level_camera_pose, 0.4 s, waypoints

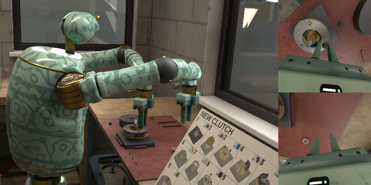R 227 461 1415, -1 100 0, 67 0 74, 32. L 40 490 1421, 0 100 0, 45 0 89, 22. Base. Camera 571, 1 24 97, 100 -5 0
R557615604499600500567500574032 L510622605500600500545500589022 B500500500

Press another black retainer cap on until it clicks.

L510621605500600500545500589024
